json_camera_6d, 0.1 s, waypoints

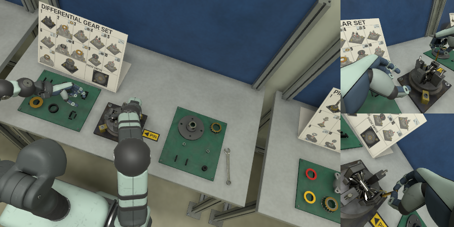R -161 -7 1121, -15 43 89, 13 -88 45, 0, tips 15 30 90, 16 44 92, 6 38 54, -8 36 48. L -366 -54 1087, 56 64 52, -47 77 -44, 22, tips 12 -15 104, 13 -63 105, 5 -37 62, -8 -34 56. Base. Camera 2039, 13 -43 -89
{"right": {"position": [-0.161, -0.007, 1.121], "rotation": [-0.981, -0.182, -0.074, 0.130, -0.884, 0.449], "gripper": 0.000, "thumb": [0.015, 0.030, 0.090], "index": [0.016, 0.044, 0.092], "middle": [0.006, 0.038, 0.054], "ring": [-0.008, 0.036, 0.048]}, "left": {"position": [-0.366, -0.054, 1.087], "rotation": [0.681, -0.008, -0.732, -0.466, 0.767, -0.442], "gripper": 0.022, "thumb": [0.012, -0.015, 0.104], "index": [0.013, -0.063, 0.105], "middle": [0.005, -0.037, 0.062], "ring": [-0.008, -0.034, 0.056]}, "base": [0.000, 0.000, 0.000]}

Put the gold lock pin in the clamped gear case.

{"right": {"position": [-0.161, -0.006, 1.121], "rotation": [-0.983, -0.175, -0.062, 0.130, -0.888, 0.441], "gripper": 0.001, "thumb": [0.015, 0.035, 0.088], "index": [0.016, 0.041, 0.090], "middle": [0.006, 0.037, 0.055], "ring": [-0.008, 0.036, 0.048]}, "left": {"position": [-0.365, -0.054, 1.087], "rotation": [0.682, -0.006, -0.731, -0.466, 0.767, -0.441], "gripper": 0.022, "thumb": [0.013, -0.015, 0.104], "index": [0.013, -0.064, 0.105], "middle": [0.006, -0.037, 0.063], "ring": [-0.008, -0.034, 0.056]}, "base": [0.000, 0.000, 0.000]}
